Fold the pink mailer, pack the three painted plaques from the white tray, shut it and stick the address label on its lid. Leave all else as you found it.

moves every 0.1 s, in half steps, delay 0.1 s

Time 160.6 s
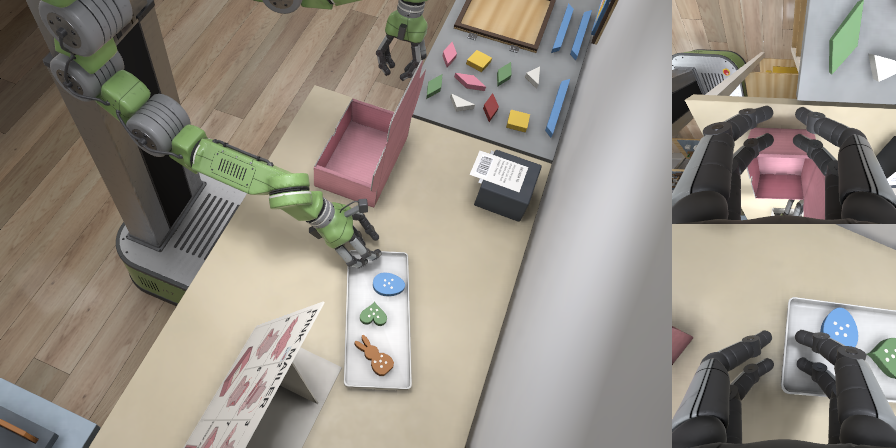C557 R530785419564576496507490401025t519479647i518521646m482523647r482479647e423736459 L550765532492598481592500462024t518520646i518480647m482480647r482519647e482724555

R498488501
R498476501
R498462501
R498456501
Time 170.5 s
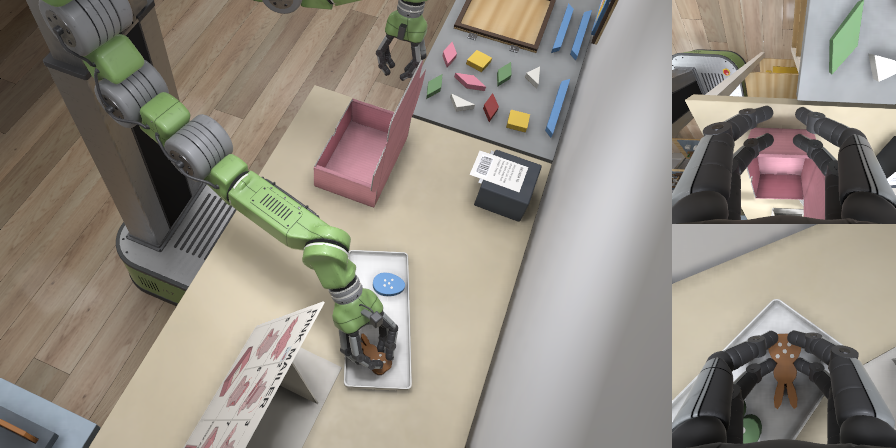C557 R533785358541577450422501437008t519487645i518511645m482519646r482482646e447724436 L550765532492598481592500462024t518520646i518480647m482480647r482519647e482724555

Ri500491496
Rt500500499i500499500m500486495r500514495
R495486512t500493503i500509504m500496499r500504499
R492454529
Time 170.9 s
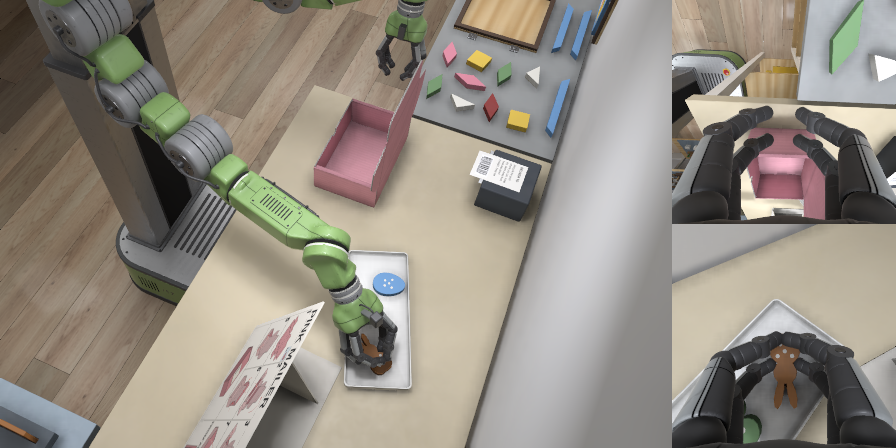C557 R533785358541577450422500437000t519491643i518505642m482519646r482483646e447724437 L550765531492598481592500462024t518520646i518480647m482480647r482519647e482724555

R489434557502498504500t500497501i500505502m500493498r500507498
R480442593507494510500t500506497i500493497m500485495r500515494
R475456614509488513500t500510496i500487494m500481493r500520492
R471466620513486516500r500519492
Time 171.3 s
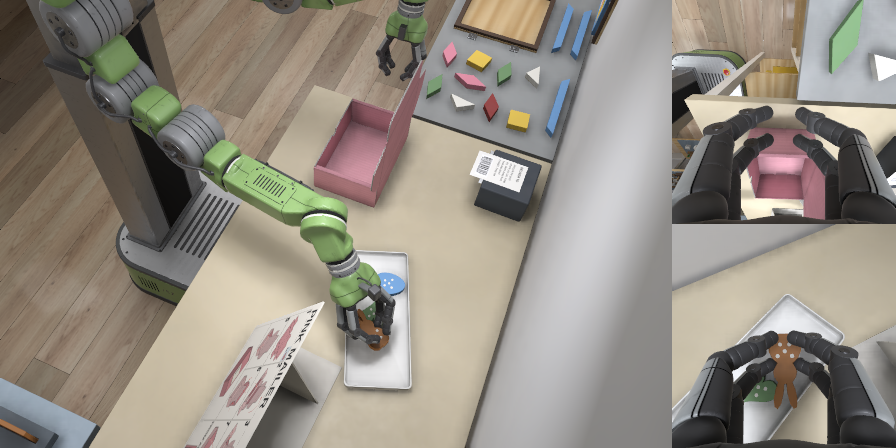C557 R531774370539579453424499435006t519488644i518510644m482519646r482482646e442724444 L550765531492598481592501462024t518520646i518480647m482480647r482519647e482724555

R469470621513486518500m500481492
R466468618512484519500t500497501i500503501m500490497r500510496
R462464616510484515500t500493503i500509504m500496499r500504499e469498540
R460458616508484512500i500508503
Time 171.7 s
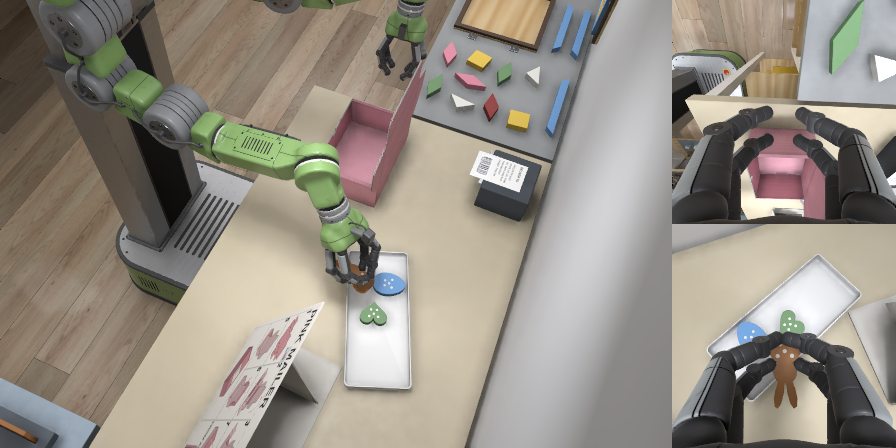C557 R524767397534586463432496427000t519492643i518505642m482519646r482483646e434722455 L550765532491598481592501462024t518520646i518480647m482480647r482519647e482724555

R460456616505484509500t500501499i500499499m500489496r500511496
R463456617503484505500t500508496i500489495m500482493r500518493
R473462619501484502500t500509495i500487494m500481492r500519491
R484468623497484499500t500506498r500519492
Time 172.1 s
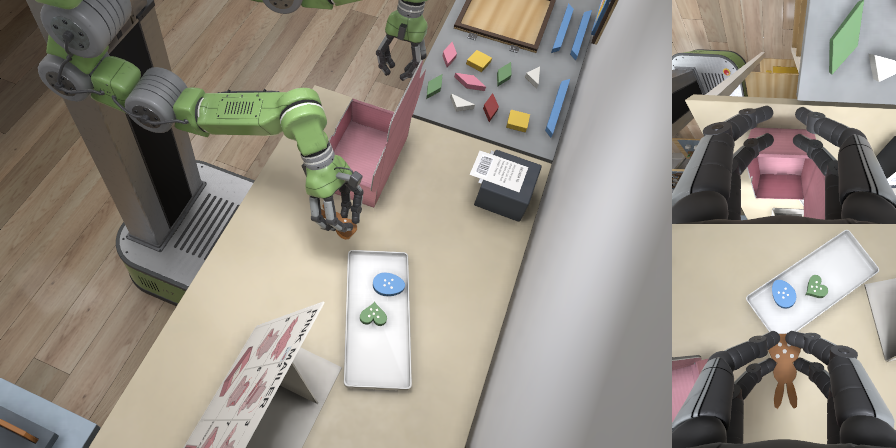C557 R516758422534589469441494420001t519490644i518507643m482519646r482482646e423722464 L550765532491598481592501461024t518520646i518480647m482480647r482519647e482724555

R498480624495484494500t500501500i500498499m500485494r500515494
R514494625496484488500t500494503i500508504m500495499r500505499
R526510623496484484500i500509504m500496499r500504499
R537524618497484481500t500497501i500505502m500493498r500507498
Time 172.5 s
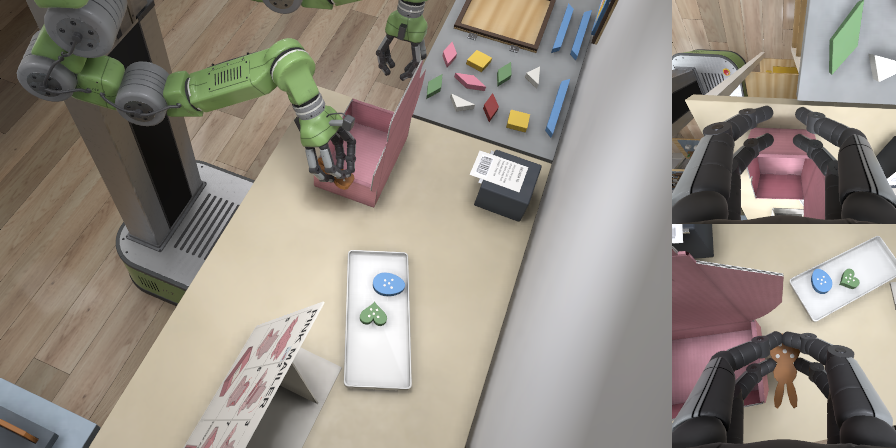C557 R516754449542586470450494413000t519491644i518506642m482519646r482483646e416725470 L550765532492598481592501462024t518520646i518480647m482480647r482519647e482724555

R543540608499486480500t500505498i500493497m500486495r500515494
R544560596502488481500t500509496i500487494m500481492r500519492
R534554568502490486500r500519492
R514528531t500504498i500494497
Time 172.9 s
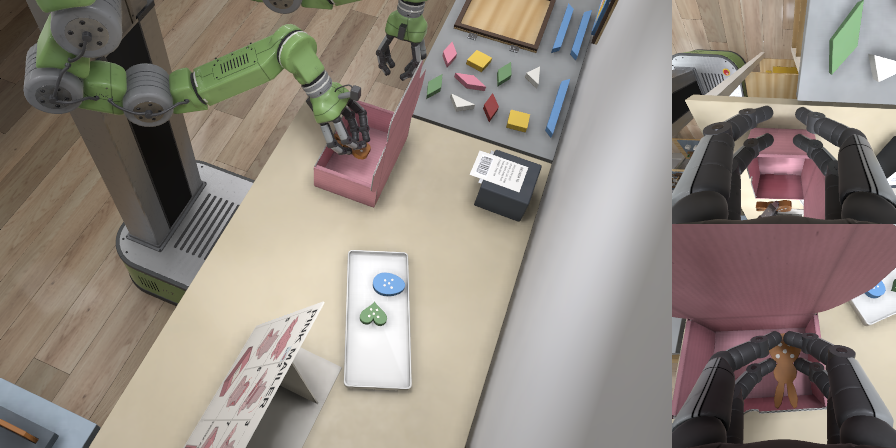C557 R525762473556578473459498409000t519492643i518505642m482519646r482483646e417730473 L550765532492598481592500462024t518520646i518480647m482480647r482519647e482724555

Rt500497501i500503501m500490497r500510496
Rt500493503i500509504m500496499r500504499
Ri500509503e513542503
Rt500501499i500500499m500489496r500511496
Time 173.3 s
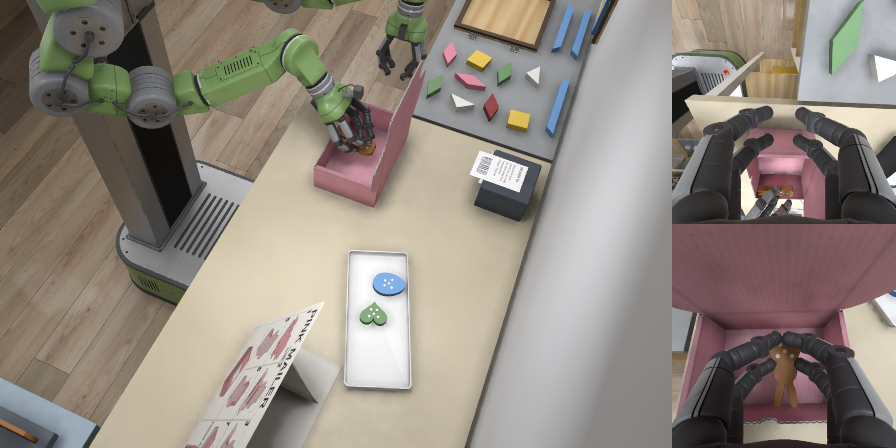C557 R528766477559577475461500408002t519489644i518507643m482519646r482483646e417732474 L550765532492598481592500462024t518520646i518480647m482480647r482519647e482724555

R499498498t500509496i500489495m500482493r500518493
Ri500487494m500481492r500519492
R496498497
R496498497t500501500i500498500m500485495r500515494
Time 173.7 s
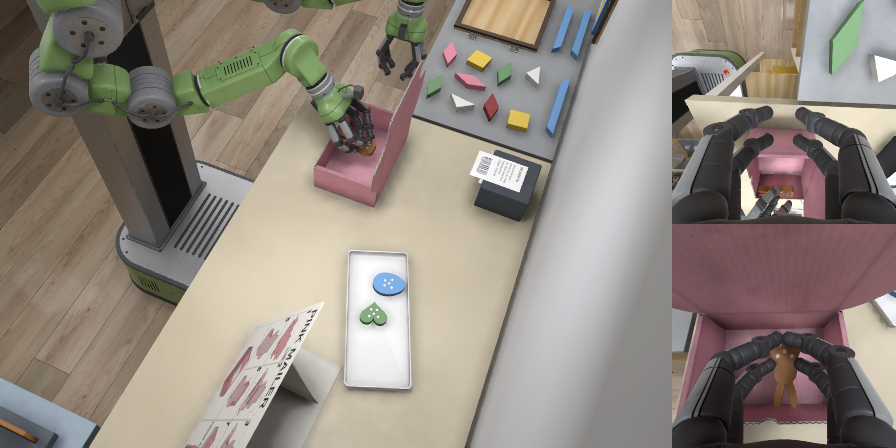C557 R528766477559577475461500408000t519492643i518505642m482519646r482483646e417732474 L550765532492598481592500462024t518520646i518480647m482480647r482519647e482724555

Rt500494502i500508503m500495498r500505498
Rt500493503i500509504m500496499r500504499
R500502500t500497501i500505502m500493498r500507498
R508524498t500505498i500493497m500486495r500515494
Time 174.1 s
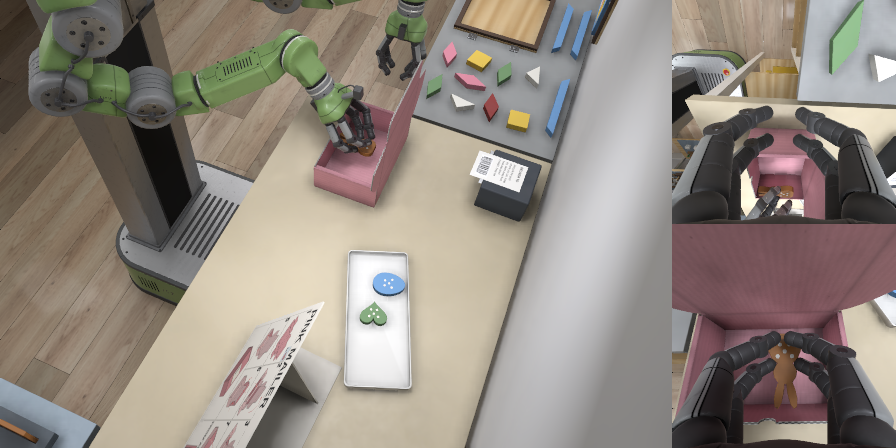C557 R528766477559577475461500408008t519487645i518511645m482519646r482482646e417732474 L550765532492598481592500462024t518520646i518480647m482480647r482519647e482724555

R515546495t500510496i500487494m500481493r500520492
R520556495
R520556495t500504498r500519492
R513550495t500497501i500503501m500490496r500510496
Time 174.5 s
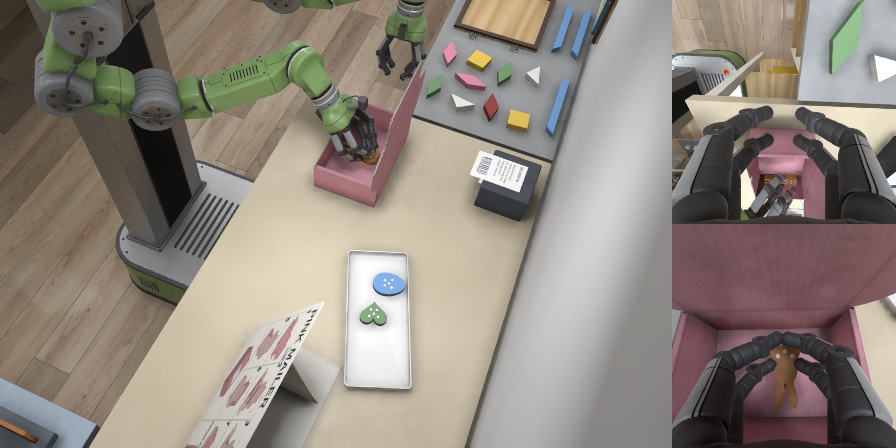C557 R531774476559577475461500408000t519493643i518505642m482519646r482483646e419734474 L550765532492598481592500462024t518520646i518480647m482480647r482519647e482724555

R505544497t500493503i500509504m500496499r500504499
R499528498
R497516499t500501500i500499500m500489497r500511496
Rt500508496i500488494m500482493r500518492
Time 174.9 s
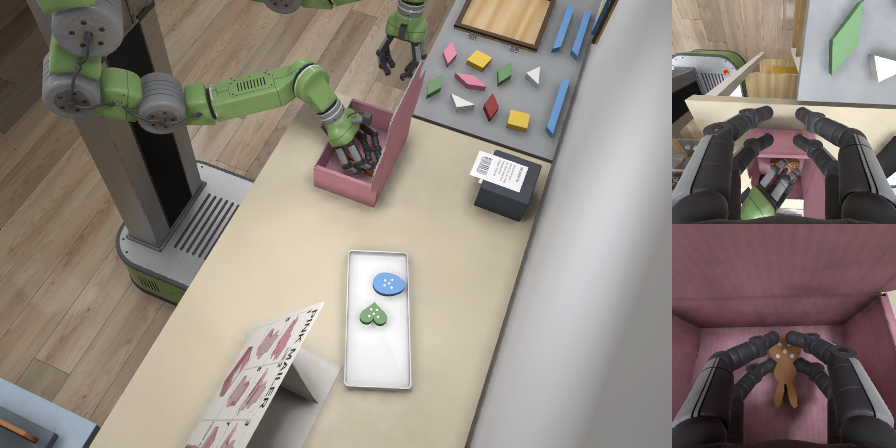C557 R533784475559577475461500408009t519487646i518512645m482520646r482482646e421737474 L550765532492598481592500462024t518520646i518480647m482480647r482519647e482724555

Rt500509496i500487494m500480493r500519492
Rm500481492
Rt500501499i500498499m500485494r500515494
Rt500494502i500508503m500495498r500505498
Rt500493503i500510504m500497499r500503499
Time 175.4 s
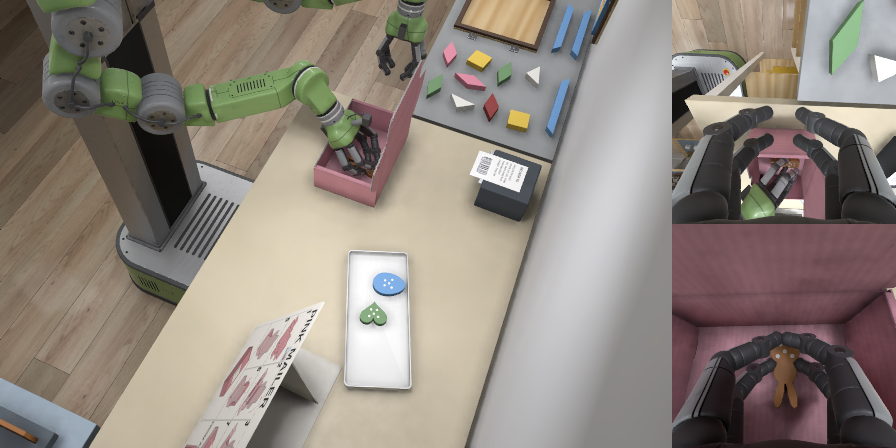C557 R533785475559577475461500408000t519492643i518504642m482519646r482483646e421737474 L550765532492598481592500462024t518520646i518480647m482480647r482519647e482724555

Rt500490503i500513504m500501500r500498500
Rt500487502i500516503m500506500r500492500
Rt500487501i500515502m500509501r500490501
Rr500491500
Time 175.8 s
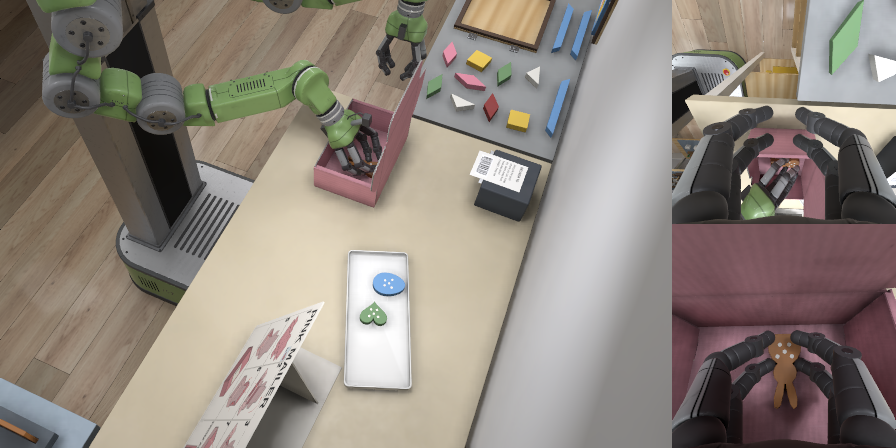C557 R533785475559577475461500408021t519481646i518518646m482521646r482480646e421737474 L550765532492598481592500462024t518520646i518480647m482480647r482519647e482724555

Rr500495500
Rm500502500
hold
hold
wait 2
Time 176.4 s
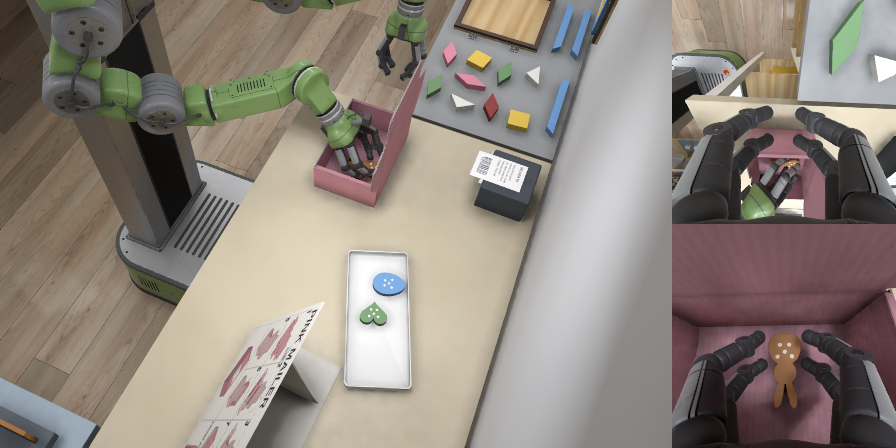C557 R533785475559577475461500408040t519472647i518528647m482528647r482472646e421737474 L550765532492598481592500462024t518520646i518480647m482480647r482519647e482724555

R497498499
R497496499
hold
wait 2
R498488501t500496500i500504500m500504500r500496500
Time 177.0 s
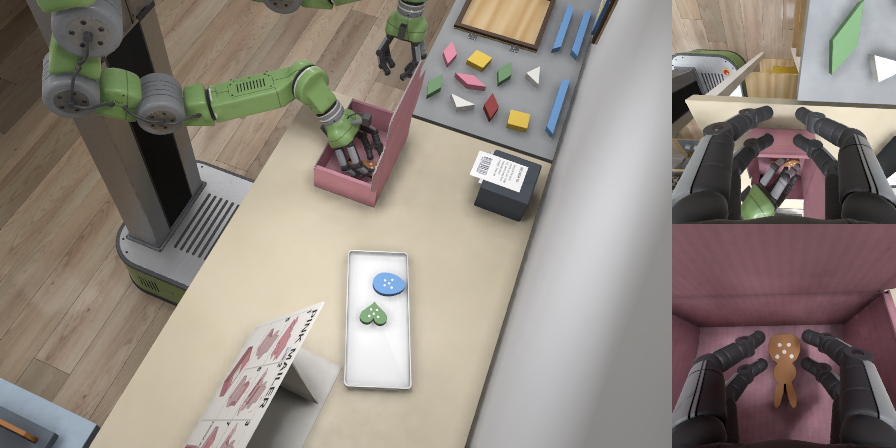C557 R533784475559577475461500408040t519472647i518528647m482528647r482472647e421737474 L550765532492598481592500462024t518520646i518480647m482480647r482519647e482724555

R498472501t500490500i500510500m500510500r500491500
R490450503t500488500i500512500m500511500r500489500
R482432505t500492500
R475420508r500495500
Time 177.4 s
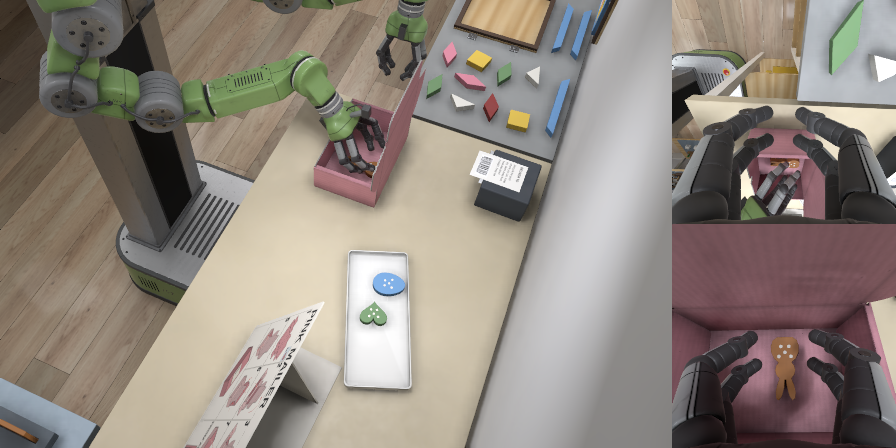C557 R532777476559577475461500408060t519462647i518537647m482537647r482463647e420735474 L550765532492598481592500462024t518520646i518480647m482480647r482519647e482724555

R470418504m500502500
R462432465e478496491
R456452421501504502500e467504483
R454476396505514509500
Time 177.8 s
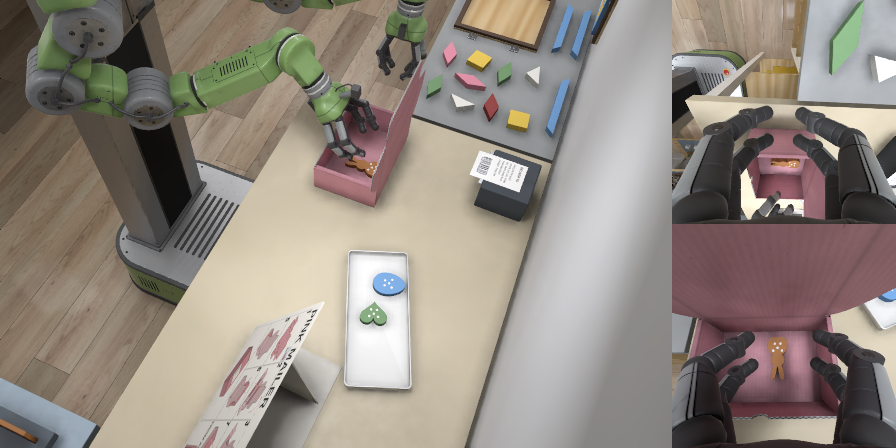C557 R525761472559577475461500408064t519460647i518540647m482540647r482460647e416732473 L550765532491598481592501462024t518520646i518480647m482480647r482519647e482724555

R456494386505522515500
R460504381506528517500
R465508379509530518500
R474508378510530515500
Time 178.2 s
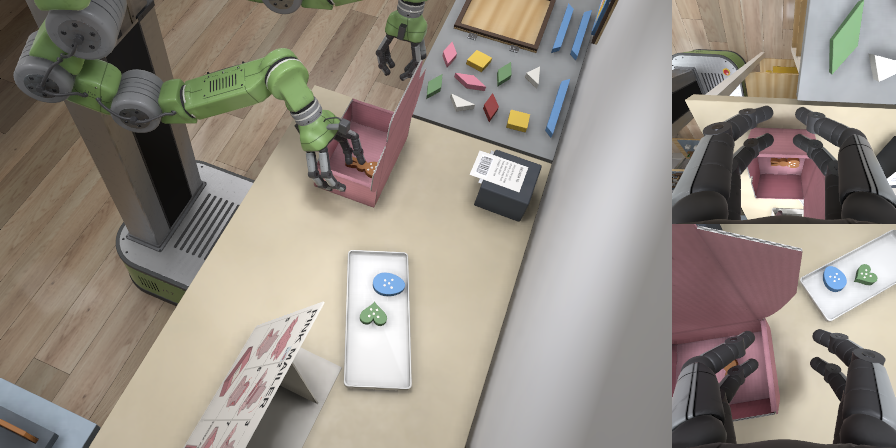C557 R516760447547584471446500416064t519460647i518540647m482540647r482460647e412730470 L550765532492598481592500462024t518520646i518480647m482480647r482519647e482724555

R484508376508530512500
R498506376505530511500
R511504376505530509500
R526500379505530506500
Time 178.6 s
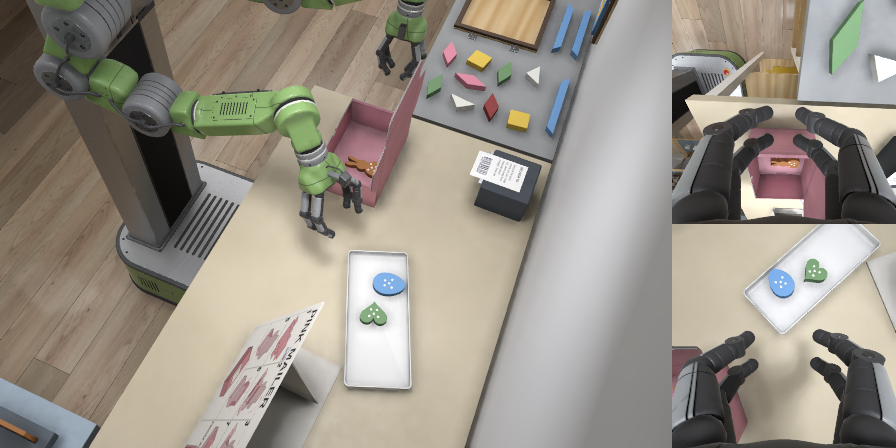C557 R514762420532589468429500429064t519460647i518540647m482540647r482460647e422727465 L550765532492598481592500462024t518520646i518480647m482480647r482519647e482725555

R539500382504528504500
R548500386501528502500
R554504390500528500500
R558522401499526498500
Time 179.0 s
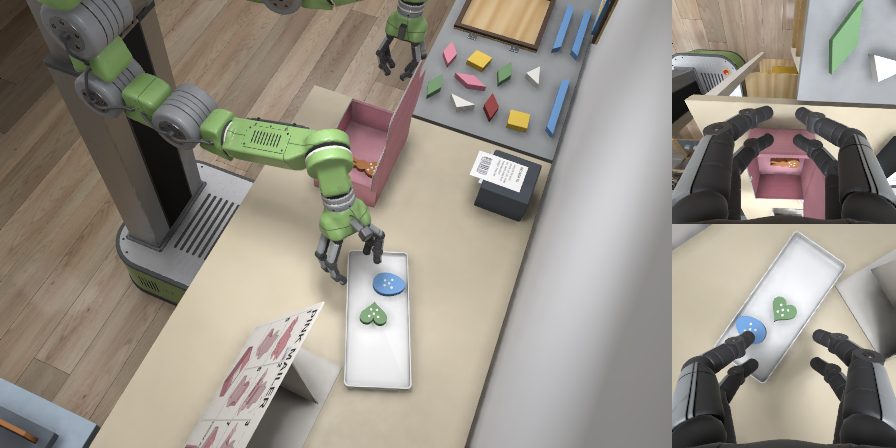C557 R525764391520592466414499449064t519460647i518540647m482540647r482460647e445718448 L550765531492598481592500462024t518520646i518480647m482480647r482519647e482725555

R552536417499522498500
R531526451498512496500
hold
hold
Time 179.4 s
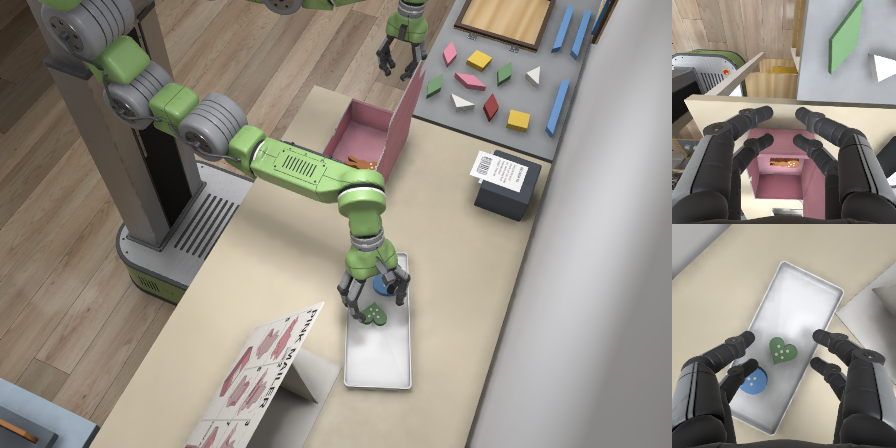C557 R532769379516592464409500458064t519460647i518540647m482540647r482460647e454714441 L550765531492598481592500462024t518520646i518480647m482480647r482519647e482725555

hold
hold
hold
R502502499
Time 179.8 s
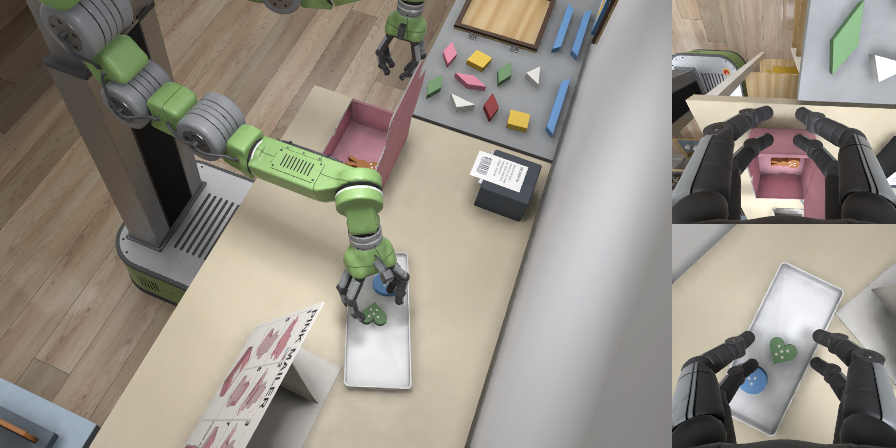C557 R532769379517591464410500457064t519460647i518540647m482540647r482460647e454715441 L550765532492598481592500462024t518520646i518480647m482480647r482519647e482724555

R501502502
hold
hold
hold
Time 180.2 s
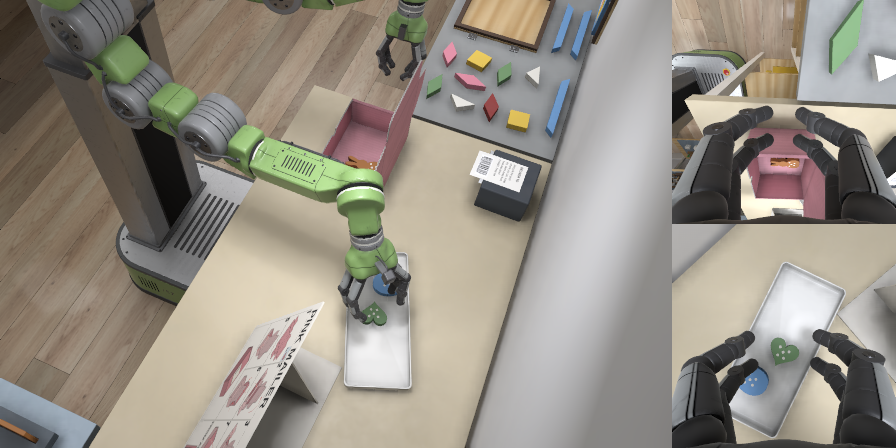C557 R532769379517591463410500457064t519460647i518540647m482540647r482460647e454715441 L550765532492598481592500462024t518520646i518480647m482480647r482519647e482724555

hold
R500520496t500499500m500501500
R501542493
R501552493
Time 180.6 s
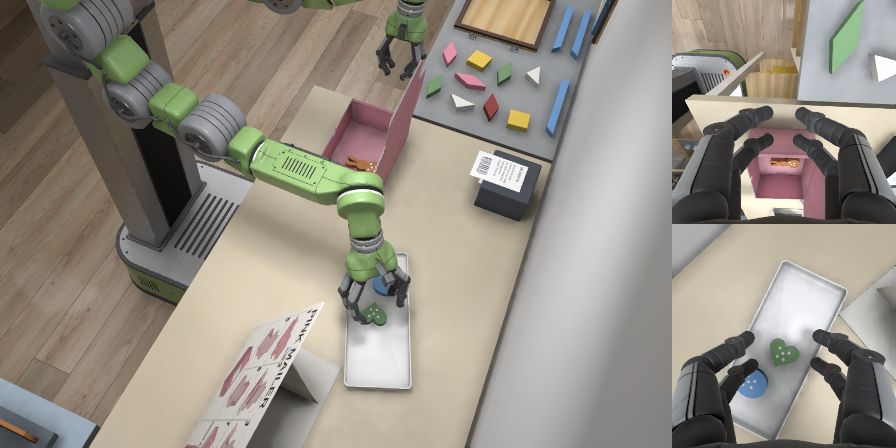C557 R532773379517592464410500457065t519460647i518540647m482540647r482460647e454715441 L550765532492598481592500462024t518520646i518480647m482480647r482519647e482724555

R501550493500500500500
R500544496
R498536501
R496526502
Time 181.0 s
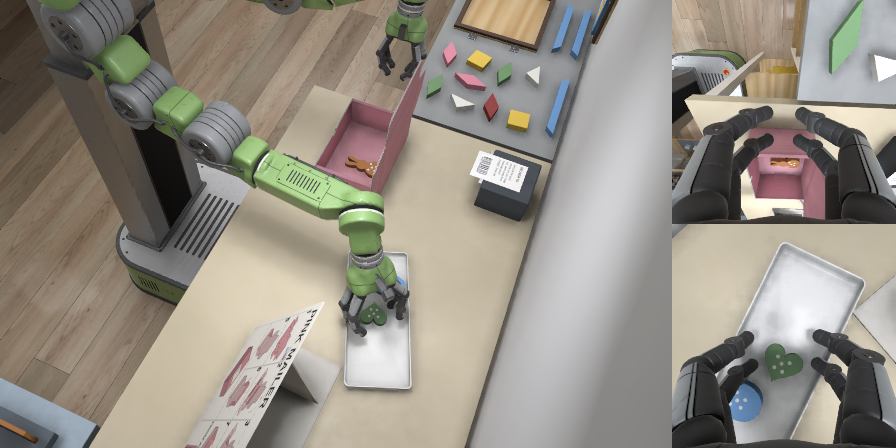C557 R533783377517592464409500458065t519459647i518540647m482541647r482460647e456718439 L550765531492598481592500462024t518520646i518480647m482480647r482519647e482724555

R498512501
R498504501r500499500
hold
hold
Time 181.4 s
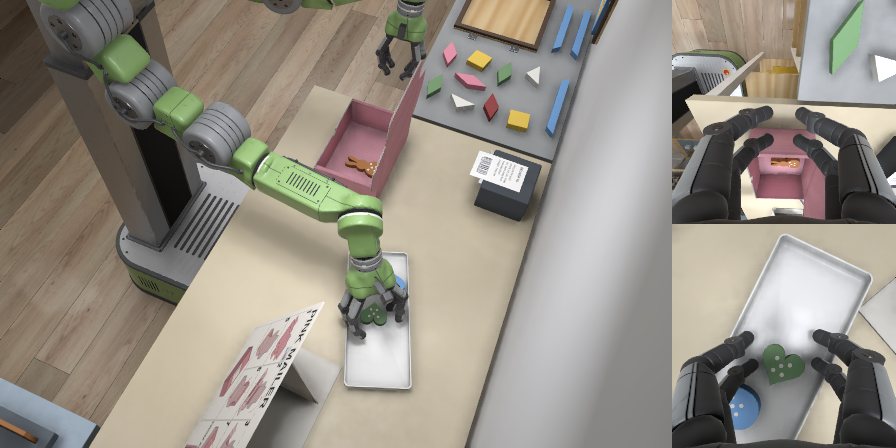C557 R533785377517591463410500457065t519459647i518540647m482541647r482460646e456719439 L550765532492598481592500462024t518520646i518480647m482480647r482519647e482724555

Rt500506500i500495500m500494500r500506500
Rt500511500i500489500m500489500r500511500
Rt500512500i500488500m500488500r500512500
Rt500505500i500494500m500488500r500511500
Rt500505500i500494500m500495500r500505500
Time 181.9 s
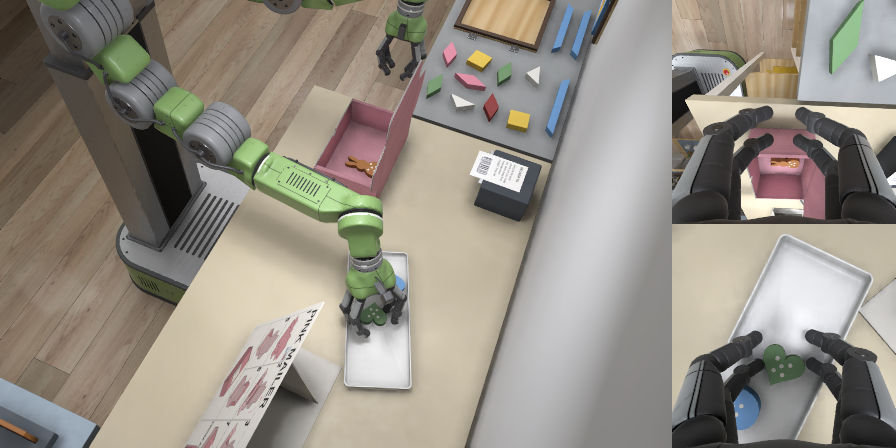C557 R533785377517591463410500457044t519470647i518530647m482533647r482469646e456719439 L550765532492598481592500462024t518520646i518480647m482480647r482519647e482724555

Rt500502499i500497499m500498499r500502499
Rt500507498i500490497m500491498r500509498
Rt500510497i500485495m500483496r500516496
Rt500512496i500482494m500479494r500521494
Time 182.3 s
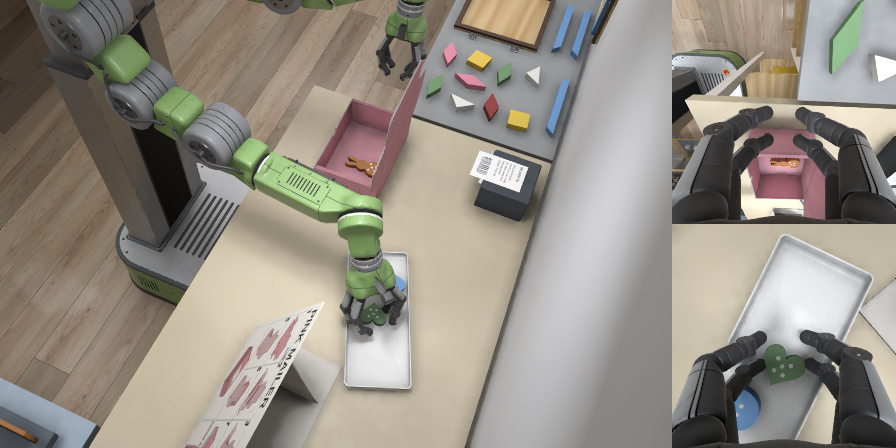C557 R533786377517591463410500457032t519475646i518523645m482532646r482470646e456719439 L550765532492598481592500462024t518520646i518480647m482480647r482519647e482724555

Ri500488496m500480495
Rt500492503i500511504m500495501r500504501
Rm500494501
Rt500491503m500493501r500505501
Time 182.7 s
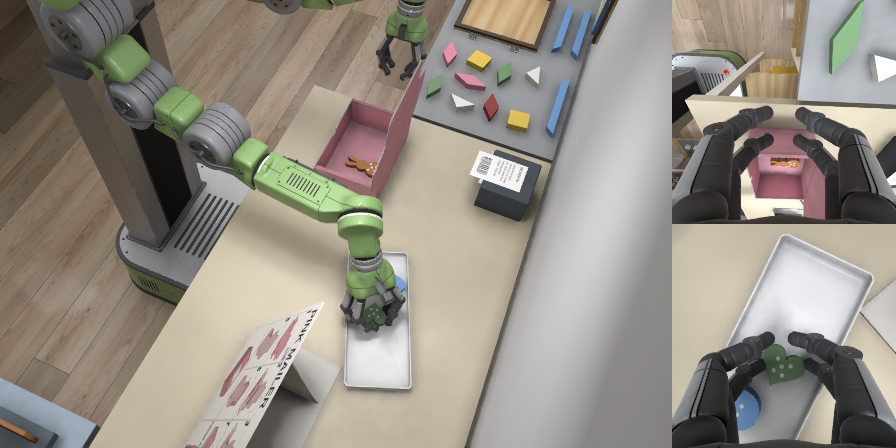C557 R533785377517591463410500457021t519479645i518516644m482531646r482470647e456719439 L550765532492598481592500462024t518520646i518480647m482480647r482519647e482724555

Rm500492500r500507500
Rm500491499r500508499
Rm500490499r500509499
Rr500510498
Rm500488498r500511498
Rr500512498
Rm500487498r500513498
Rm500486497r500514497
R494490510m500485497e495510507 Le502498499
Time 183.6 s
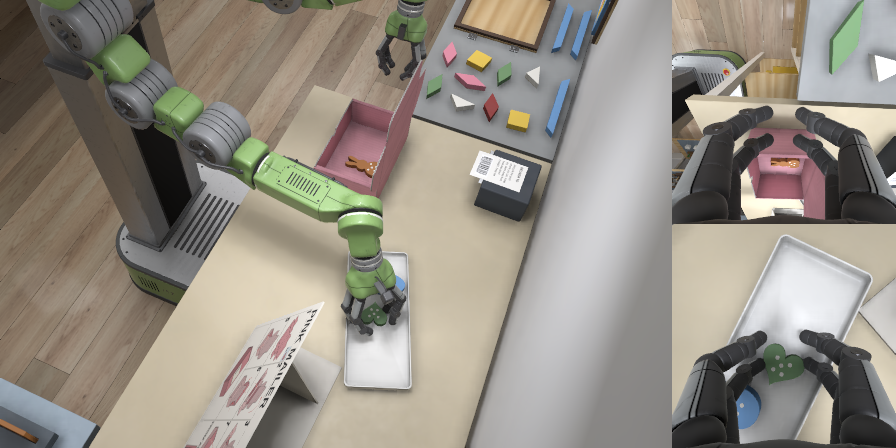C557 R533785377517591463410500457035t519474646i518525646m482530648r482470648e456719439 L550765532492598481592500462024t518520646i518480647m482480647r482519647e482724555

R486460525m500484497r500515497
R478440545500488500500m500484496r500516496
R469446567500468500500m500483496r500517496
R464460579501450502500
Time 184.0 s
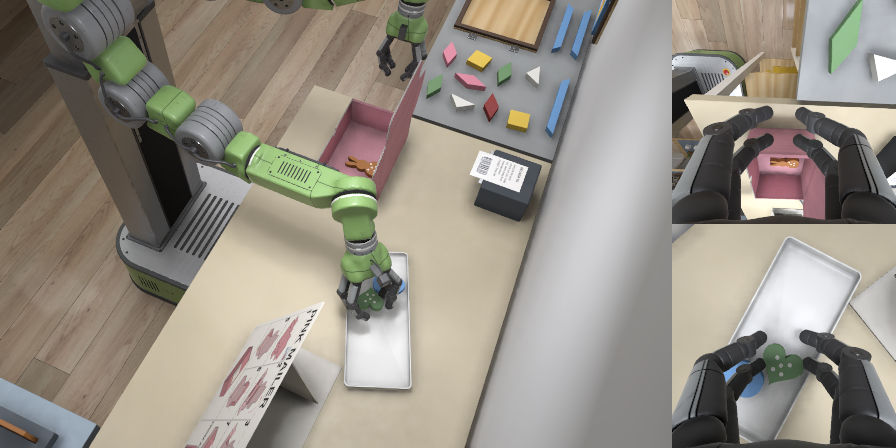C557 R530777384520591465413500451035t519474646i518525646m482530648r482470648e451721443 L550765531491598481592501461024t518520646i518480647m482480647r482519647e482724555

R463472582501438502500m500482495r500518495
R465480578503434501500m500481495r500519495
R467484577503432501500r500520494
R467480577501432502500m500480494r500521494
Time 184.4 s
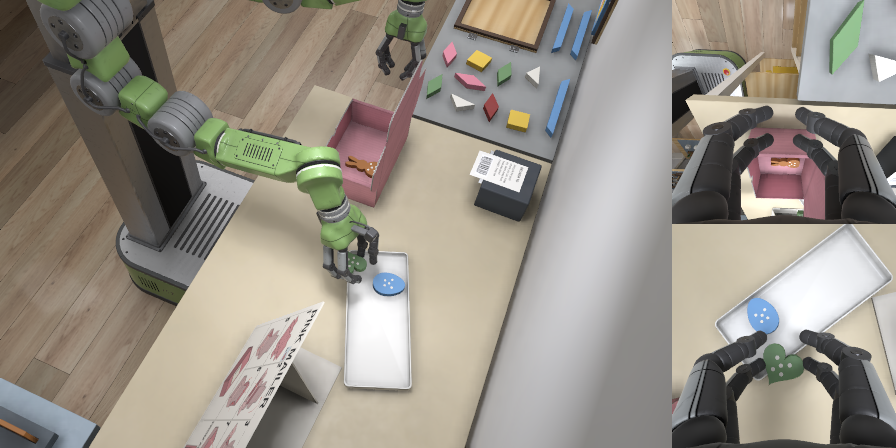C557 R523771402533591477444500417035t519474646i518525647m482530647r482470647e436726452 L550765532492598481592500462024t518520646i518480647m482480647r482519647e482724555

R468476579502432504500m500479494
R470472578504432503500r500522493
R473470576503432501500m500478493
R478466576503430501500m500477493r500523493
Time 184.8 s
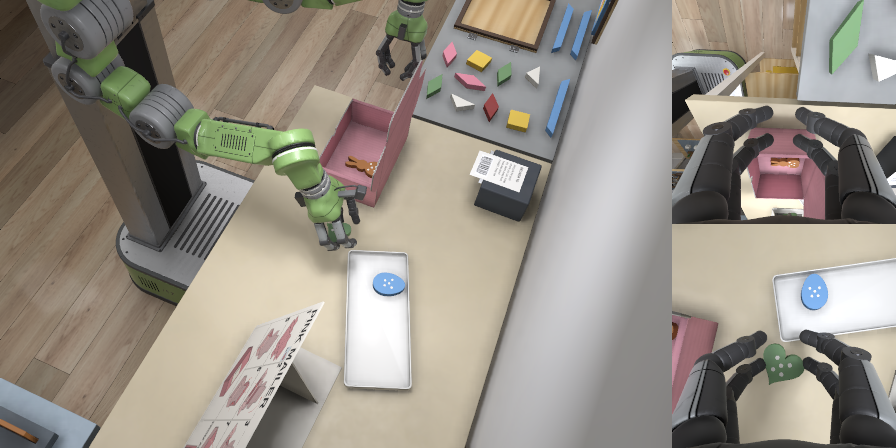C557 R516766420539592496491499400035t519474646i518525647m482530647r482470647e427727458 L550765532492598481592500462024t518520646i518480647m482480647r482519647e482724555

R482464576503430501500r500524493
R490464577503432501500m500476492
R496466581503430501500r500525492
R506472582503430501500m500475492r500526492
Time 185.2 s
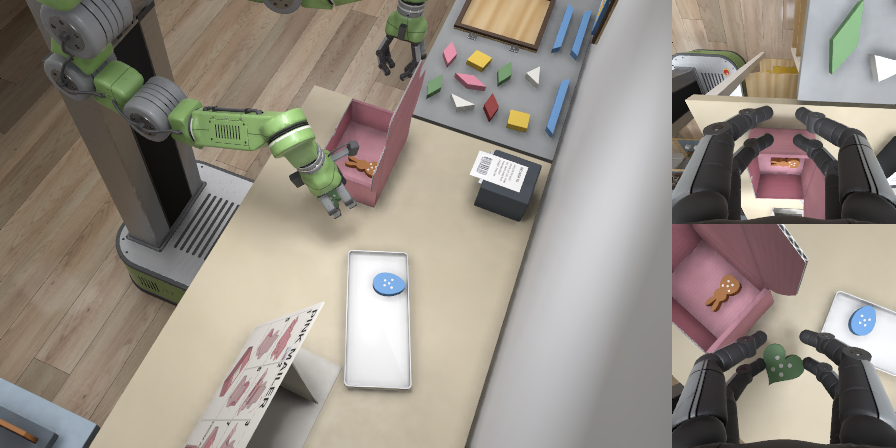C557 R514759437536592516541500409035t519474646i518525647m482530647r482470647e424724460 L550765532492598481592500462024t518520646i518480647m482480647r482519647e482724555

R515482582502432499500m500475491
R524494582502432499500m500474491r500527491
R529506579502432499500m500473491r500528491
R534526577502444499500
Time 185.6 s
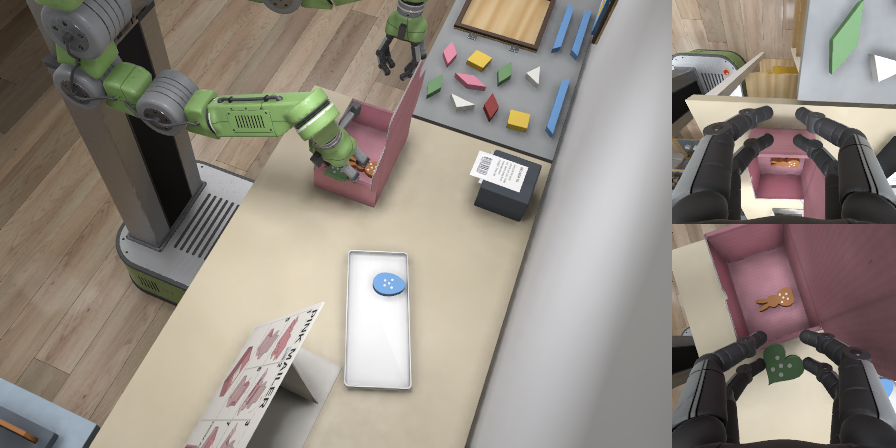C557 R517756456523592532581500441035t519474646i518525647m482529647r482470647e431720460 L550765532492598481592500462024t518520646i518480647m482480647r482519647e482724555

R538550575502466499500m500472490r500529490
R529550557500486500500r500530490
R512526528m500471490r500530489
Rr500531489
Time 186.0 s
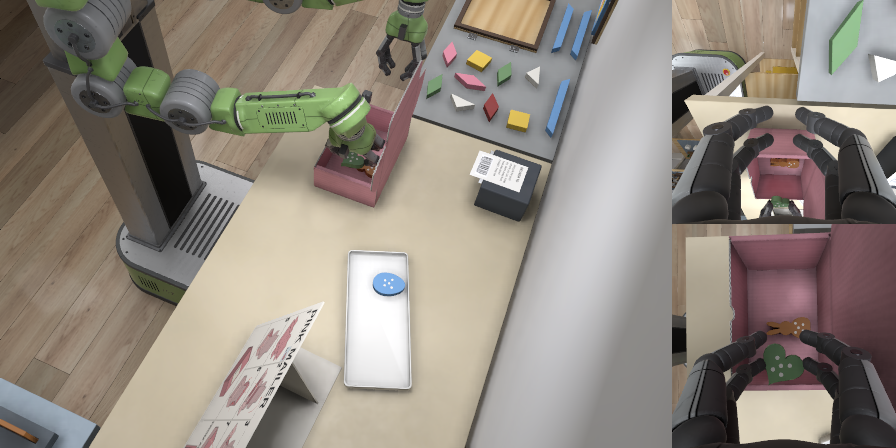C557 R524765470515592537592501461035t519474646i518525647m482529647r482470647e440722462 L550765532492598481592500462024t518520646i518480647m482480647r482519647e482724555

Rm500470489
Rr500532488
Rm500469489r500533488
hold
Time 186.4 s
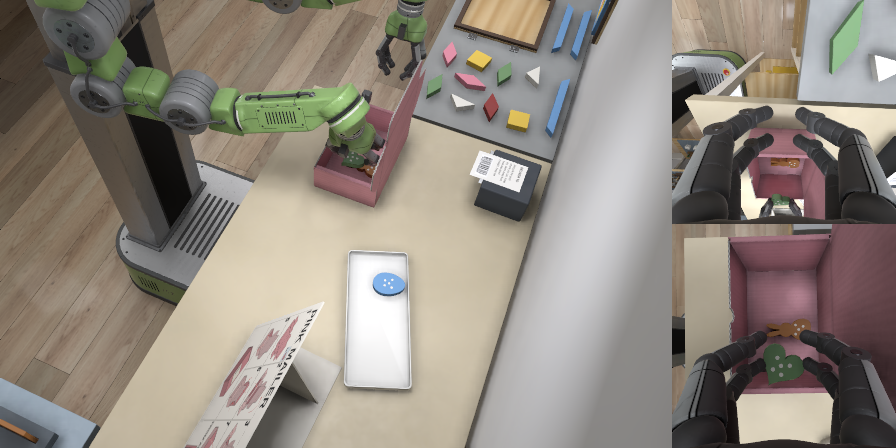C557 R524765470516592537592500461035t519474646i518525647m482529647r482470647e440722463 L550765532492598481592500462024t518520646i518480647m482480647r482519647e482724555

R497498499m500468488r500534487
hold
R495498498m500467487r500535486
R496498500
Rm500466487r500536486
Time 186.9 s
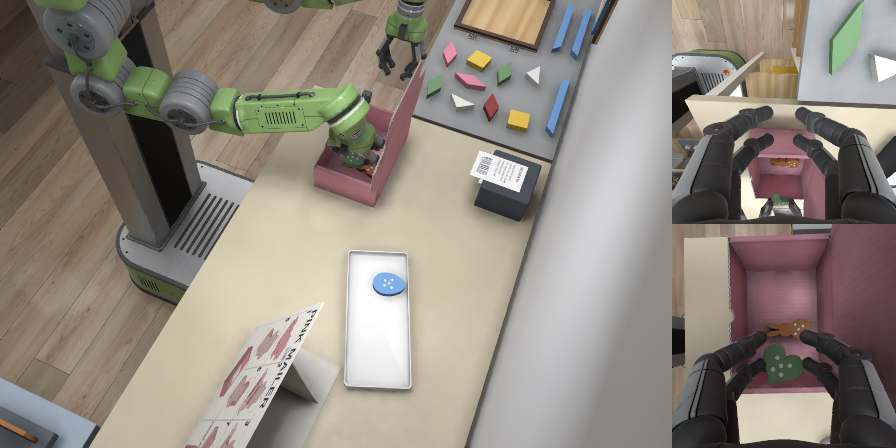C557 R524765469516592537592500461035t519474646i518525647m482529647r482470647e440722463 L550765532492598481592500462024t518520646i518480647m482480647r482519647e482724555

R498502501
R500526504m500465486r500537485
R502552508m500464486
R504562512r500538484
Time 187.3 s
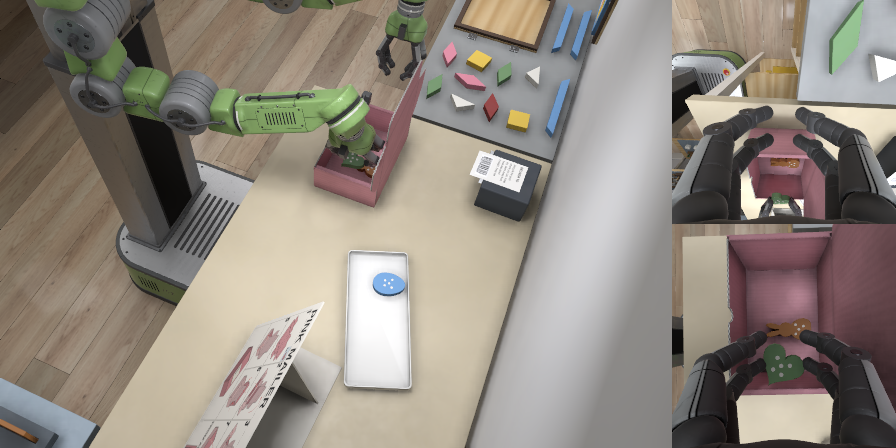C557 R524770470515592537592500461035t519474646i518525647m482529647r482470647e440725463 L550765532492598481592500462024t518520646i518480647m482480647r482519647e482724555

R501560511m500463485
R499554507r500539484
R500546504r500539483
R499528503m500462484
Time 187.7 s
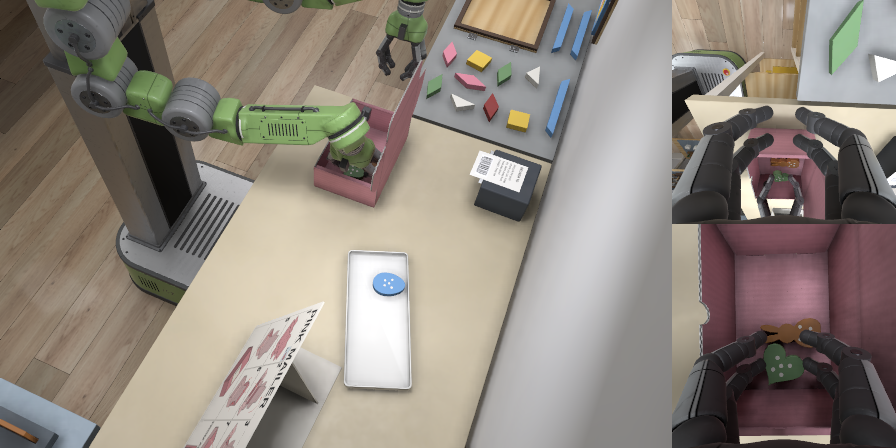C557 R525781472515592537592501461035t519474646i518525647m482529647r482471647e440729463 L550765532492598481592500462024t518520646i518480647m482480647r482519647e482724555

R498514501
Rm500461484
hold
R497500499
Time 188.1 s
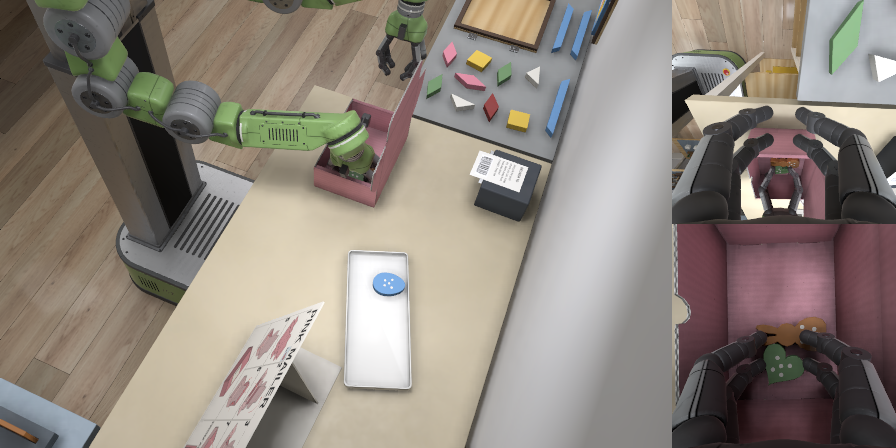C557 R525786472516592537592500461035t519474646i518525647m482529647r482471647e439731464 L550765532492598481592500462024t518520646i518480647m482480647r482519647e482724555

hold
Rt500496500i500504500m500464485r500536485
Rt500491500i500510500m500470487r500531487
Rt500488500i500513500m500474489r500526489
Rt500491500m500476490r500524490
Rm500478491r500522491
